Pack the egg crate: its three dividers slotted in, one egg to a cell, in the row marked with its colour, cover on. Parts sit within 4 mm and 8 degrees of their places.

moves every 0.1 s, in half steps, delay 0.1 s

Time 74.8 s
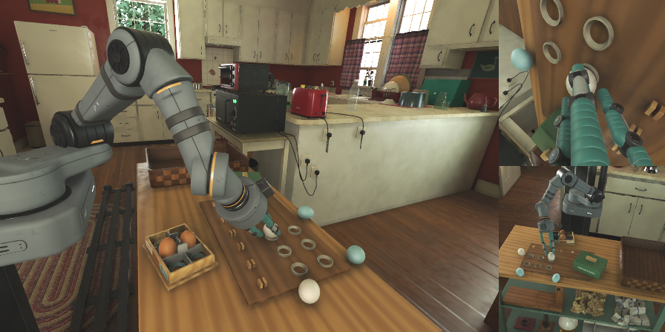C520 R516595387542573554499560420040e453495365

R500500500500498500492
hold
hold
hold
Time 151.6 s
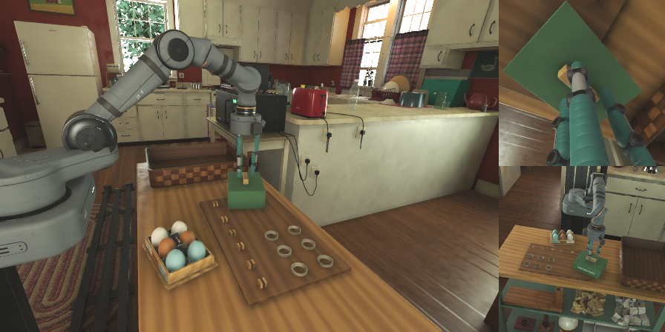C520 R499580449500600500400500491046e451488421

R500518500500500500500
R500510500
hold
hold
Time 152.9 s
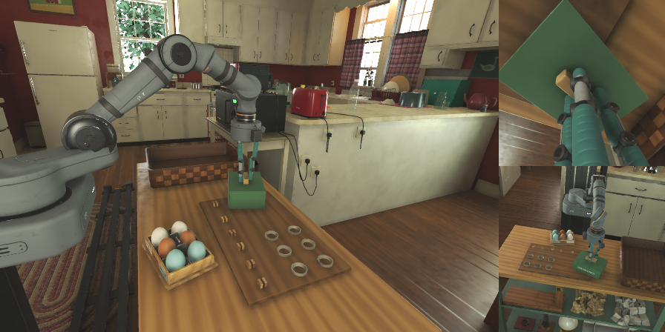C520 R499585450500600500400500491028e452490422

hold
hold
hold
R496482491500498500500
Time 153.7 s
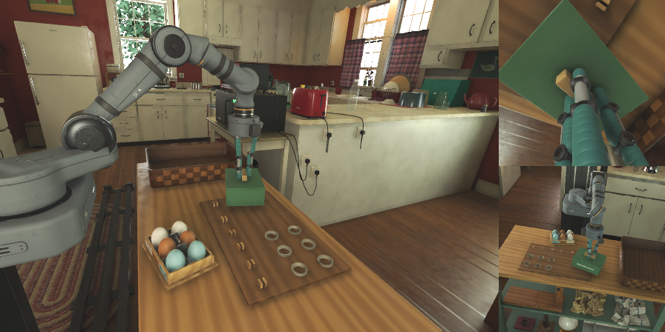C520 R496579444500600500401500486028e448484417

R451472402498480501500e445456451
R452478401499480503500
R452480401498480501500
R452480399496480502500
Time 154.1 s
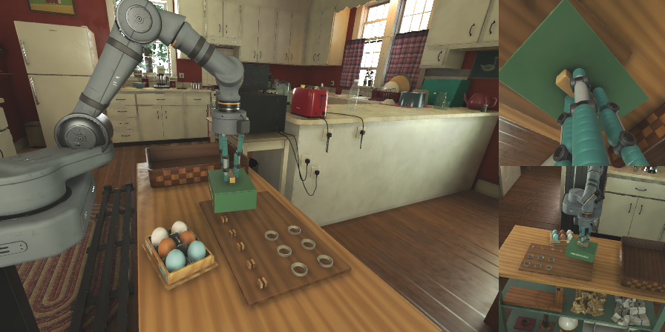C520 R486573424501600501404501472028e435473406

R452482399496480502500
R452484399499480503500
R452484399499480503500
R452486399498480501500
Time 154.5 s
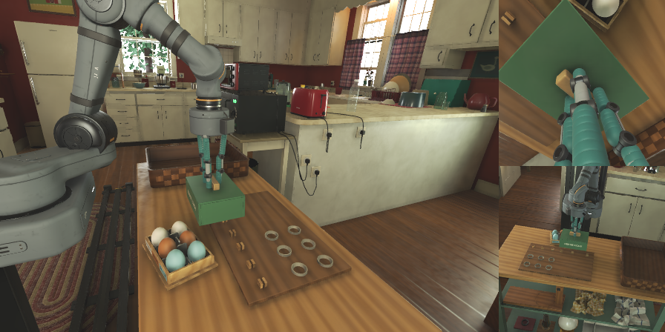C520 R475570402501600501410501457028e423467395

R452490399498480501500
R453492403498480501500
R459496411496482502500
R469504431497486504500
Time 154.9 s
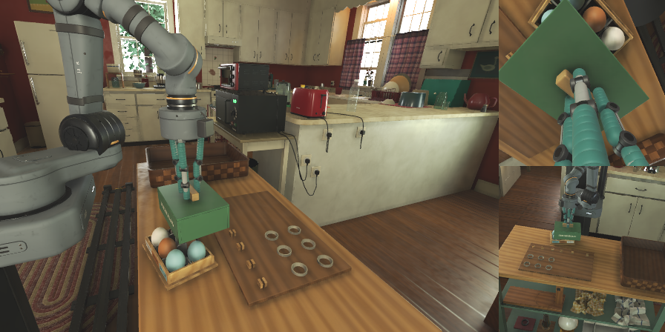C520 R464567382501600501417502444028e413464390

R477510453499490503500
R490508474498494501500
hold
hold
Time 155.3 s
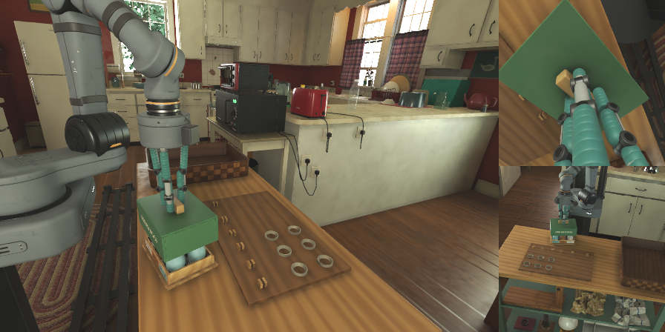C520 R459569371500600501422501438028e412464389

hold
hold
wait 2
R501498502
R502498504
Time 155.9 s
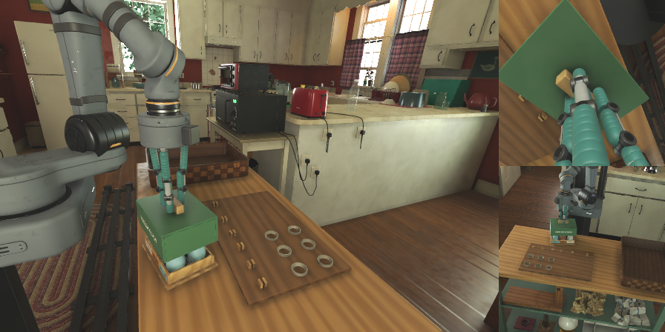C520 R459569371500600500422500438028e412464389

R502498504
Re502502508
R499500498
hold
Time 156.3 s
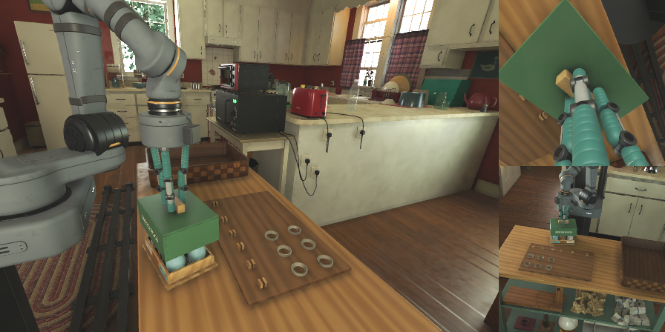C520 R460569371500600500422500438028e412464390

R500500496
hold
R499500498
hold
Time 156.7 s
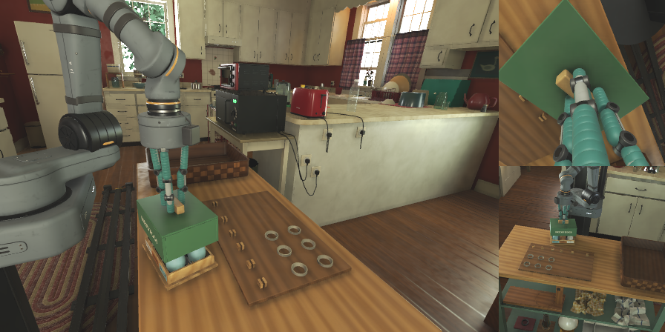C520 R459569371500600500422500438028e412465390

hold
R500518500
R499536503500502500500
R501542502
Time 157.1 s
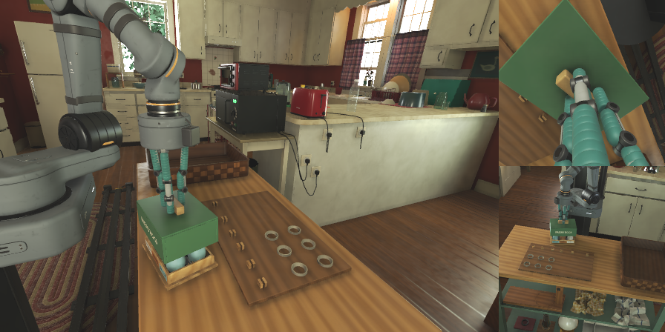C520 R459570371500600500422500438028e413465389

R500538500
R498522501
R500506500
hold
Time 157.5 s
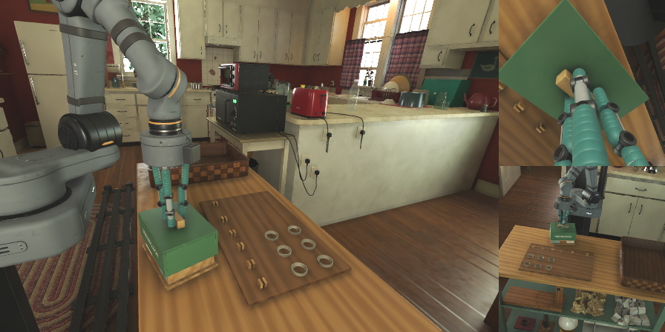C520 R459578371500600500421500438028e418465387

hold
R500500500
R500504500
R500508500
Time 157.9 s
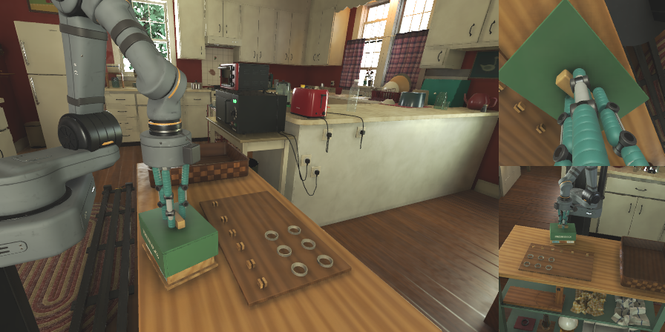C520 R459579371500600500421500438028e418465387

R500510500
R500508500
R500498500
hold
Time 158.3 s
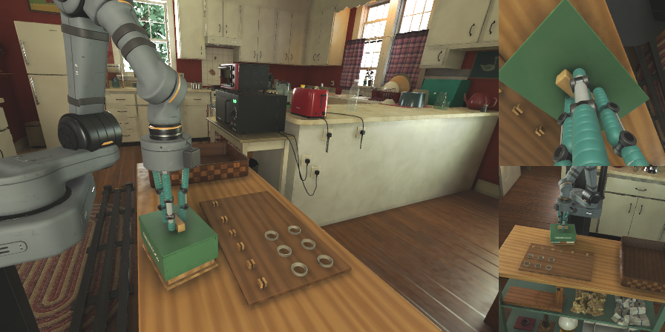C520 R459581371500600500421500438028e420466387

hold
hold
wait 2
R500484500
R500470500
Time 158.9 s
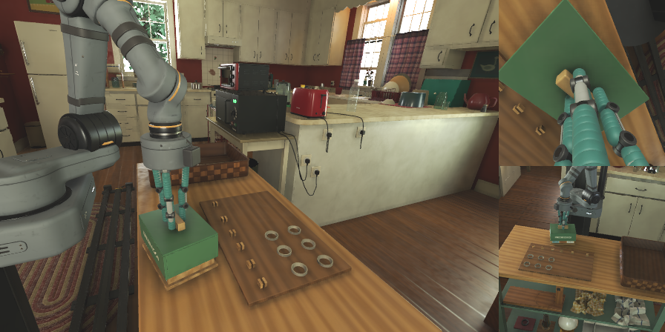C520 R459580371500600500421500438028e419466387

R500464500
R498466501
R500466500
R500470500
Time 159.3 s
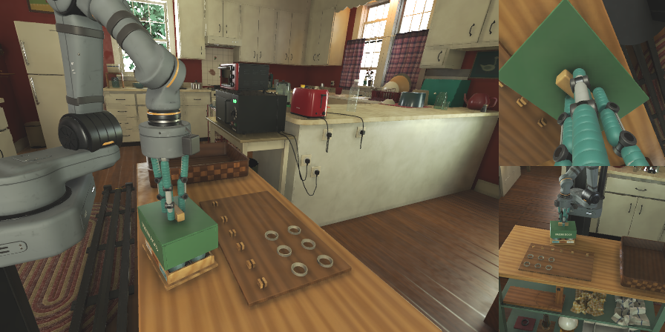C520 R459573371500600500421500438028e414465389

R500482500
hold
hold
R500518500
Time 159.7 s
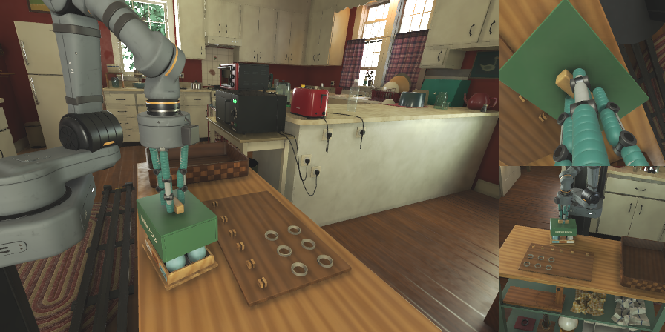C520 R459569371500600500421500438028e412465390

R500536500
R500544500
R500538500
R500522500
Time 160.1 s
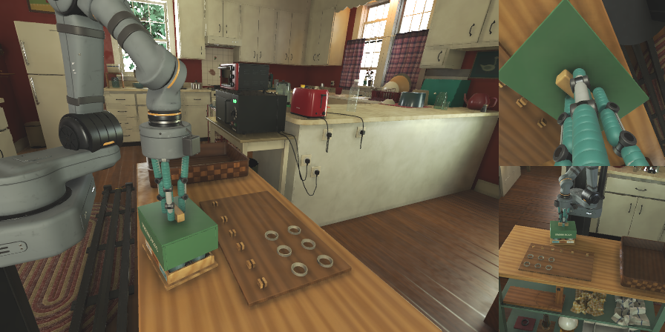C520 R459575371500600500421500438028e416465388

R500506500
hold
hold
R500502500
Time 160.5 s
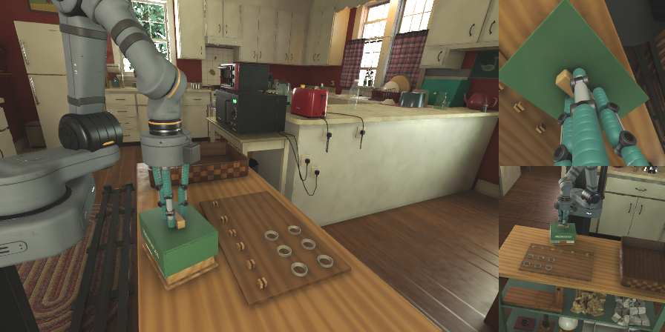C520 R459578371500600500421500438028e418465387

R500506500
R500508500
R500508500
R500508500
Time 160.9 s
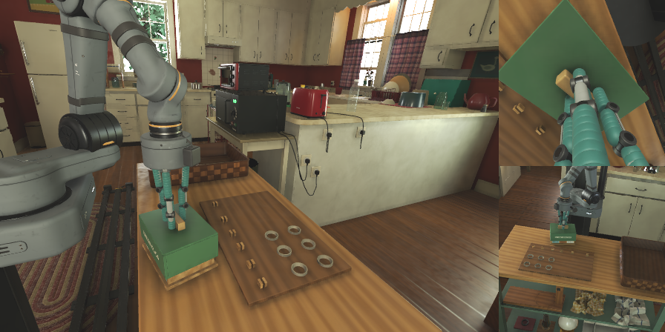C520 R459580371500600500421500438028e419465387

R500508500
R500508500e503506501
R500510500e504506498
R500508500e505504497
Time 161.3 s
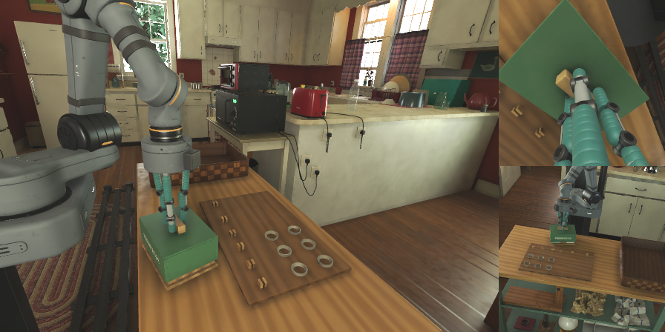C520 R459582371500600500421500438028e420466387

R500508500e504502500
R500508500e505502497
R500508500e507502497
R500510500e506502499
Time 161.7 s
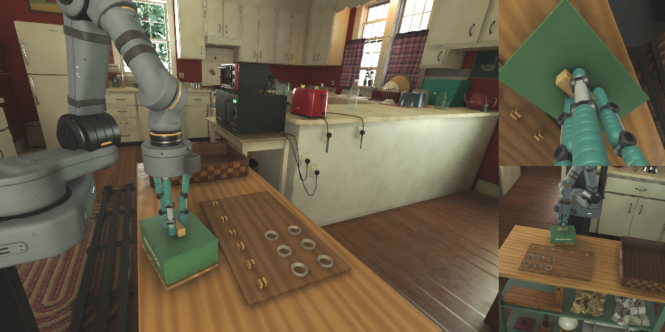C520 R459584371500600500421500438028e422467386

R500510500e504506498
R500506500
hold
hold
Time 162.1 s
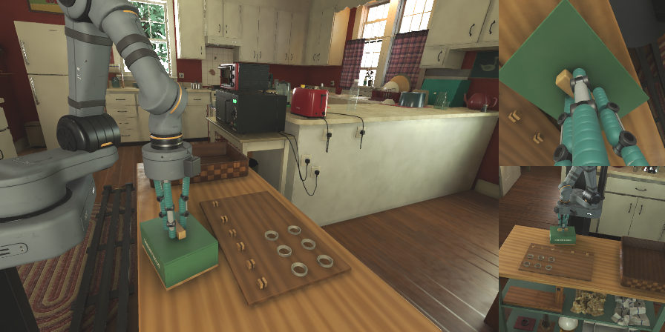C520 R459585371500600500421500438028e423468386

hold
R499502498500500500514
hold
hold
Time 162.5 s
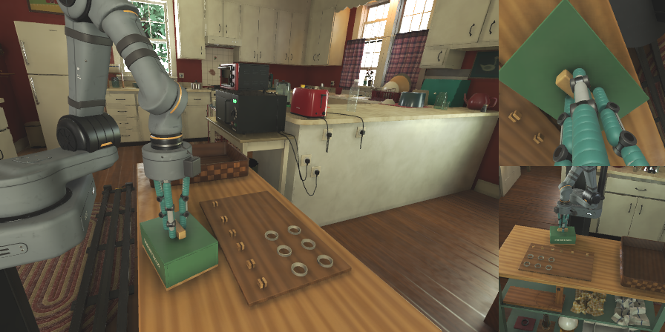C520 R459586371500600500421500438030e423468386

hold
hold
R501486502
R501466502500500500509
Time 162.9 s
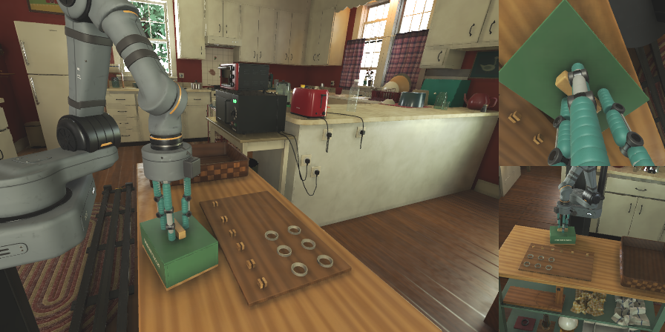C520 R459586371500600500421500438042e423468386

R500452500
R500448500500500500520
R500448500
R500448500500502500518
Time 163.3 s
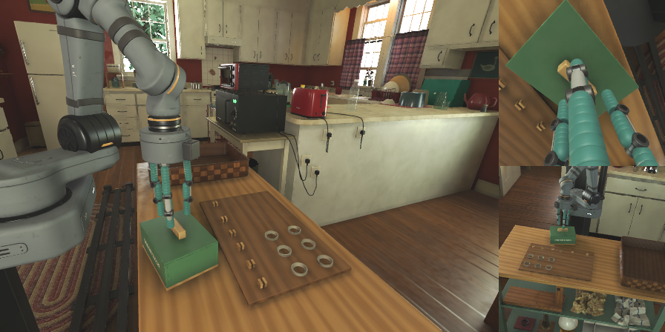C520 R459575371501600500421500438057e416466388

R500450500
R500456500501500502500
R500472500
R502490499
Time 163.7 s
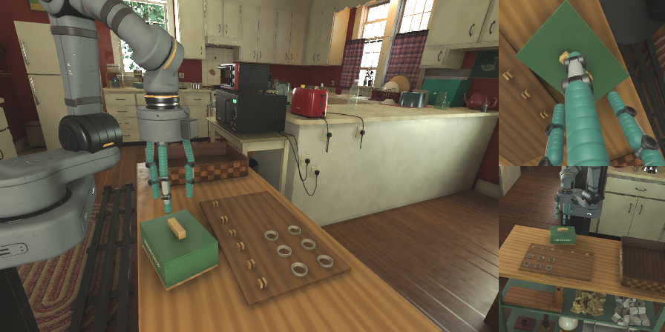C520 R459565371501600500421500439070e410465391

hold
R500500500
hold
hold
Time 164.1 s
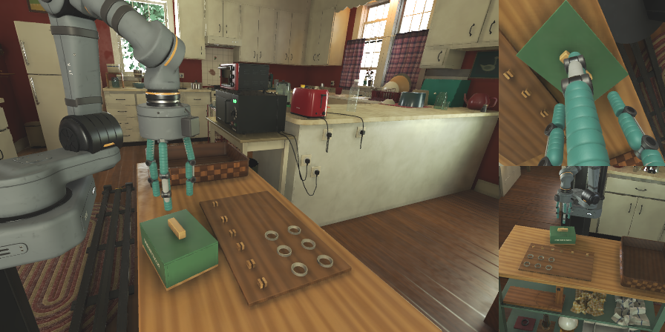C520 R459565371500600500421500439070e410465391

hold
hold
hold
hold
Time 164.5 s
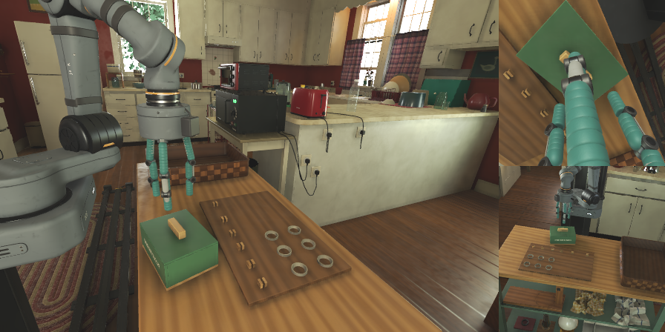C520 R459565371500600500421500439070e410465391

hold
hold
hold
hold
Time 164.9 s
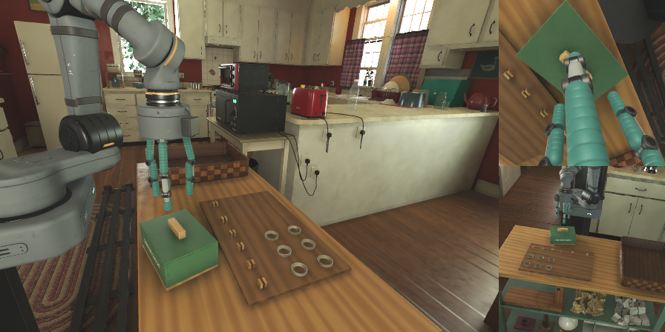C520 R459565371500600500421500439070e410465391

done
